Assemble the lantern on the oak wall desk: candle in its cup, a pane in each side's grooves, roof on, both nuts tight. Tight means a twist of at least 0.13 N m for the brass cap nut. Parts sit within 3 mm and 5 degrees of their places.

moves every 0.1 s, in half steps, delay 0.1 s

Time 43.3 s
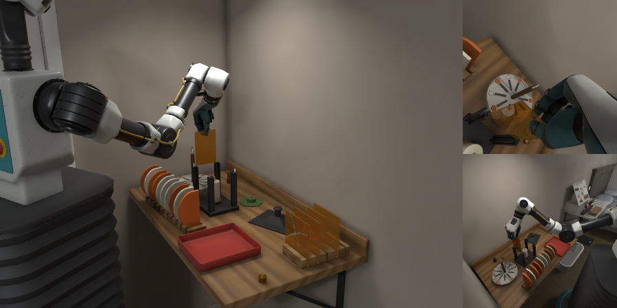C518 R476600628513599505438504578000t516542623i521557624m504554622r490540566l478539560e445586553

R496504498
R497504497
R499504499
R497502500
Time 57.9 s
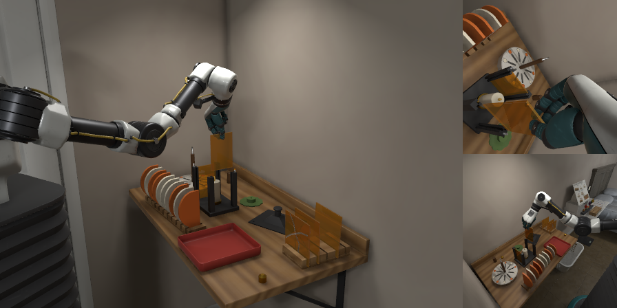C518 R492595601531594513440508580000t517542623i521557624m504555622r490540566l478539560e441577528

R497498500
R497502500
R497504497
R497506497497498500500
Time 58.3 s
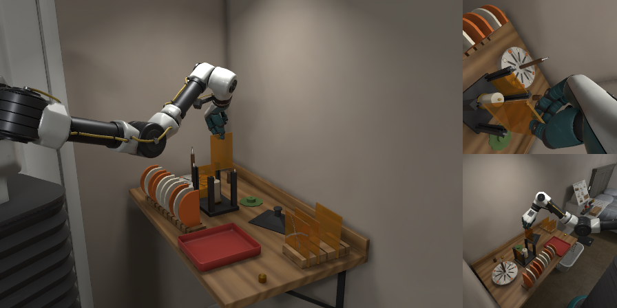C518 R492596601531594513440508580000t517542623i521557624m504555622r490540566l478539560e441578528

R497506497
R496506498
R496506498
R496504498
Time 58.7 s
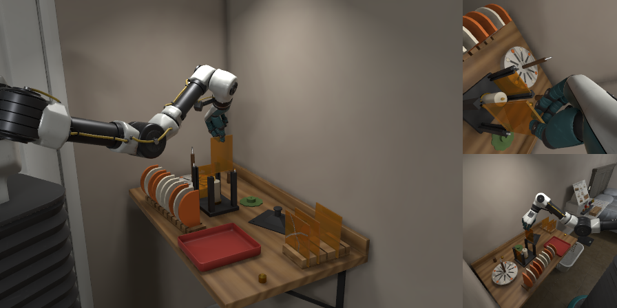C518 R492598600531594512440509579000t517542623i521557624m504555622r490540566l478539560e441578528

R496504498
R497506500
R497506500
R496504498
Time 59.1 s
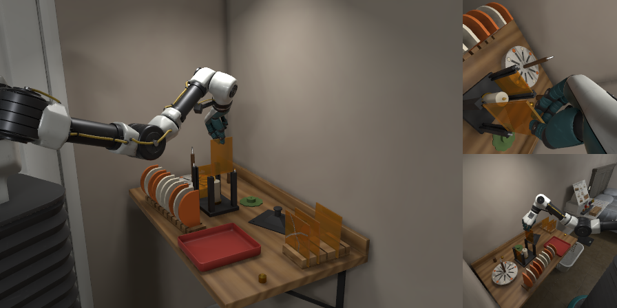C518 R492600600531594512440509579000t517542623i521557624m504555622r490540566l478539560e440579527

R496504498
R496504498
hold
R497498500
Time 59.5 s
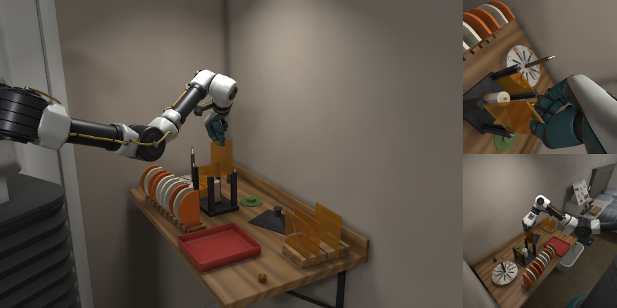C518 R492602600531594512440509579000t517542623i521557624m504555622r490540566l478539560e440580527

hold
hold
hold
R497512497
R497532497
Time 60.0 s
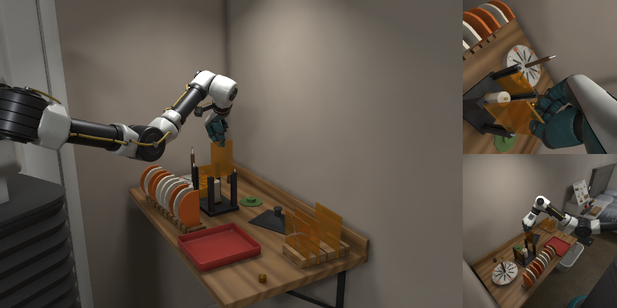C518 R492603601531594512440509579000t517542623i521557624m504555622r490540566l478539560e440580527

R497554497
R497564500
R496574498
R496574498
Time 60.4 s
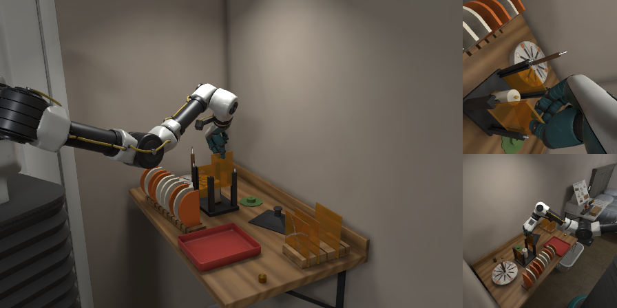C518 R492617600531594512440509579000t517542623i521557624m504555622r490540566l478539560e439586525

R496568498
R496558498
R496540498
R496524498
